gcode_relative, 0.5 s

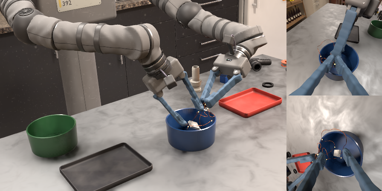R 725 3 891, 18 45 -87, -13 -87 -48, 47. L 728 63 907, 16 -85 -49, -99 -14 -8, 0. Camera 1473 -610 1380, -78 48 -41, 56 83 -7

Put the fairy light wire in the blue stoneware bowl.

T1 G91 G1 X-7.2 Y-10.3 Z9.6 A0.0 B0.0 C0.0 S46.9
T2 G91 G1 X0.0 Y0.0 Z0.0 A0.0 B0.0 C0.0 S0.4
